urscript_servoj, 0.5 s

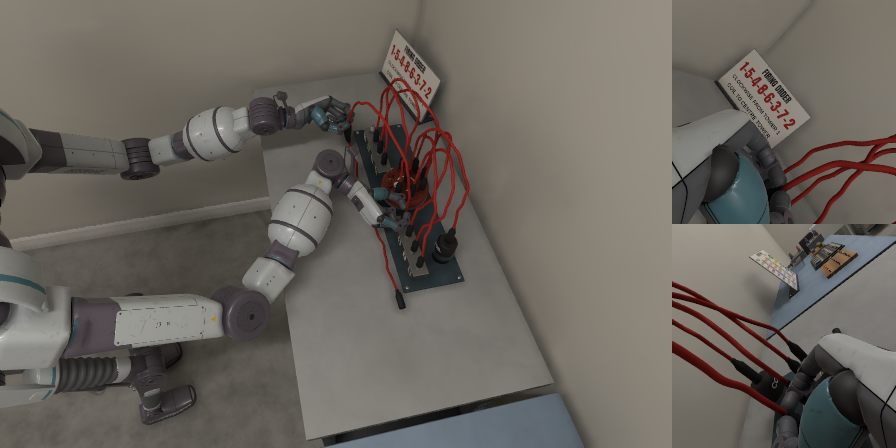R joints 76 8 -46 68 -35 -103 170, 953 -189 893, 88 -37 -31, -43 -89 -14, 0, tips 24 44 133, 27 70 136, 9 56 79. L joints 60 23 -24 96 15 -42 105, 936 114 960, 59 -77 -24, -77 -63 12, 0, tips 23 -46 133, 27 -71 136, 9 -56 78. Torso joints 417. Base. Camera 491 -655 1835, 24 47 -85, 89 -46 0
servoj([1.3337, 0.1401, -0.8058, 1.1859, -0.6088, -1.7908, 2.9617]) # right
rq_move(255) # right
set_thumb([0.024, 0.044, 0.133]) # right
set_index([0.027, 0.070, 0.136]) # right
set_middle([0.009, 0.056, 0.079]) # right
servoj([1.0448, 0.4002, -0.4232, 1.6705, 0.2688, -0.7266, 1.8360]) # left
rq_move(255) # left
set_thumb([0.023, -0.046, 0.133]) # left
set_index([0.027, -0.071, 0.136]) # left
set_middle([0.009, -0.056, 0.078]) # left
set_torso([0.417])
set_base([0.000, 0.000, 0.0000])

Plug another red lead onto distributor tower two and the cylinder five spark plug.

servoj([1.3240, 0.1312, -0.8066, 1.1579, -0.6101, -1.7743, 2.9785]) # right
rq_move(254) # right
set_thumb([0.028, 0.070, 0.119]) # right
set_index([0.032, 0.047, 0.120]) # right
servoj([1.0506, 0.3986, -0.4252, 1.6624, 0.2718, -0.7258, 1.8341]) # left
rq_move(254) # left
set_thumb([0.025, -0.052, 0.130]) # left
set_index([0.028, -0.064, 0.133]) # left
set_torso([0.416])
set_base([0.000, 0.000, 0.0002])
